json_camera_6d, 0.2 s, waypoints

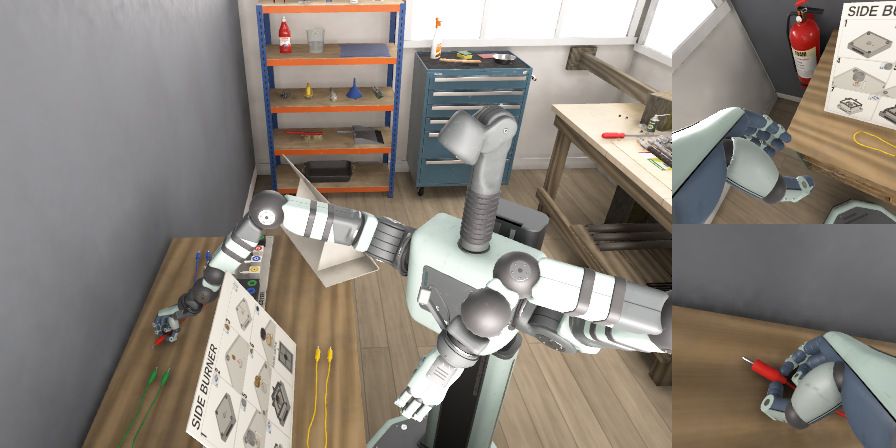R -468 313 1315, -23 96 17, -86 -28 43, 4, tips 15 27 90, 15 50 92, 6 37 62, -9 34 55. L 124 272 804, -18 47 86, 53 -69 49, 44, tips 12 -11 104, 17 -67 105, 3 -68 105, -11 -68 102. Base. Camera 1839, -1 -84 -55
{"right": {"position": [-0.468, 0.313, 1.315], "rotation": [-0.456, 0.044, -0.889, -0.859, -0.283, 0.427], "gripper": 0.004, "thumb": [0.015, 0.027, 0.090], "index": [0.015, 0.050, 0.092], "middle": [0.006, 0.037, 0.062], "ring": [-0.009, 0.034, 0.055]}, "left": {"position": [0.124, 0.272, 0.804], "rotation": [-0.829, -0.544, 0.127, 0.530, -0.693, 0.489], "gripper": 0.044, "thumb": [0.012, -0.011, 0.104], "index": [0.017, -0.067, 0.105], "middle": [0.003, -0.068, 0.105], "ring": [-0.011, -0.068, 0.102]}, "base": [0.000, 0.000, 0.000]}

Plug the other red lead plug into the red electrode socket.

{"right": {"position": [-0.467, 0.315, 1.317], "rotation": [-0.458, 0.047, -0.888, -0.859, -0.281, 0.428], "gripper": 0.000, "thumb": [0.014, 0.029, 0.091], "index": [0.015, 0.045, 0.092], "middle": [0.006, 0.037, 0.062], "ring": [-0.009, 0.034, 0.055]}, "left": {"position": [0.123, 0.272, 0.804], "rotation": [-0.829, -0.544, 0.127, 0.530, -0.693, 0.489], "gripper": 0.044, "thumb": [0.013, -0.011, 0.104], "index": [0.017, -0.067, 0.105], "middle": [0.003, -0.068, 0.105], "ring": [-0.010, -0.068, 0.102]}, "base": [0.000, 0.000, 0.000]}
